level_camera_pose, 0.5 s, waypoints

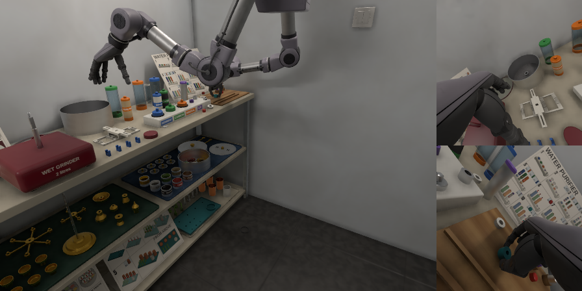R -26 403 1591, 0 97 23, -92 -9 39, 13, tips 15 27 125, 22 65 126, 5 45 63, -12 43 55, -28 40 51. L -386 187 986, 0 100 0, 94 0 -34, 96, tips 15 12 123, 26 -105 124, 5 -106 125, -16 -106 122, -40 -102 103. Base. Camera 1252, -1 42 91, 100 3 0
R494601648500597523408491539013t500500500i500500500m500500500r500500500l500500500 L403547496500600500594500466096t500500500i500500500m500500500r500500500l500500500 B500500500

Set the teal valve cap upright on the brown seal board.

R494601648500597523408491539025t500492500i501508500m500499510r500497510l500498507
